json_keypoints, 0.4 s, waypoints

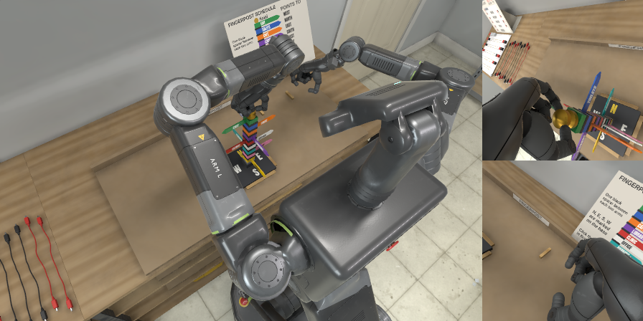R 471 -341 178, -10 29 -95, 94 34 0, 25, tips 16 19 106, 16 75 108, 6 43 74, -10 40 66, -21 39 60. L 397 -48 310, -14 -10 -99, -55 -82 16, 11, tips 18 -28 106, 18 -65 107, 7 -44 63, -10 -41 57, -21 -41 52. Base. Camera -76 328 1004, 43 -31 -85, -57 -82 1
{"right": {"points": [483.9, -375.5, 292.5, 450.1, -348.4, 178.3, 492.7, -333.0, 178.4], "thumb": [16.1, 18.8, 106.3], "index": [16.3, 74.9, 107.8], "middle": [6.4, 43.4, 73.7], "ring": [-9.5, 40.4, 66.2], "little": [-21.2, 38.8, 59.6]}, "left": {"points": [414.2, -36.0, 428.0, 388.8, -60.3, 312.3, 405.9, -34.7, 307.3], "thumb": [17.7, -28.2, 106.1], "index": [18.4, -64.8, 107.4], "middle": [6.7, -43.8, 63.3], "ring": [-9.7, -41.0, 57.0], "little": [-21.5, -40.8, 51.7]}, "base": [0.0, 0.0, 0.000]}

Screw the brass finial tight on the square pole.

{"right": {"points": [483.7, -375.6, 292.7, 449.8, -348.6, 178.5, 492.7, -333.1, 178.6], "thumb": [15.9, 18.1, 106.3], "index": [16.0, 75.1, 107.6], "middle": [6.5, 43.2, 73.4], "ring": [-9.6, 40.5, 65.9], "little": [-20.9, 38.9, 58.9]}, "left": {"points": [418.1, -52.7, 428.1, 389.4, -45.1, 311.4, 409.2, -44.7, 308.3], "thumb": [19.9, -47.2, 96.9], "index": [21.5, -44.7, 96.2], "middle": [6.7, -44.6, 62.8], "ring": [-10.2, -43.4, 55.7], "little": [-21.1, -40.6, 51.7]}}
